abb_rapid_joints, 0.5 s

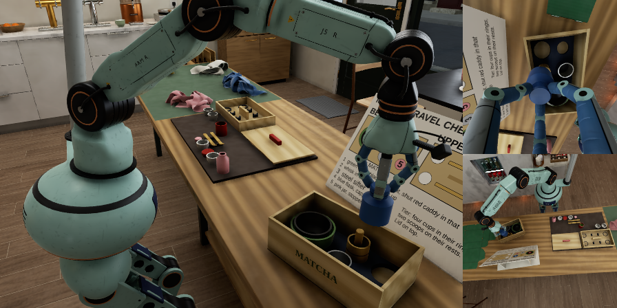R joints 48 44 56 7 74 151, 427 -467 202, 1 0 -100, -94 34 -1, 30, tips 0 -22 145, 20 12 145, -20 12 145. Torso joints 255. Base. Camera -55 -878 583, 34 82 -47, 92 -39 -2
MoveAbsJ [47.6,43.7,56.1,7.1,74.0,150.8], vmax, fine, tool0;
g_MoveTo 29.9;
Set_thumb [0.0,-22.2,145.1];
Set_index [19.9,11.9,145.3];
Set_middle [-20.0,12.1,145.4];
Set_torso [255.0];
Set_base [0.0,0.0,0.0];

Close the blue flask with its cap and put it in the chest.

MoveAbsJ [49.7,57.8,40.0,6.8,76.1,155.9], vmax, fine, tool0;
g_MoveTo 14.7;
Set_thumb [0.0,-2.2,135.2];
Set_index [-6.6,-2.7,129.3];
Set_middle [6.4,-2.0,130.0];
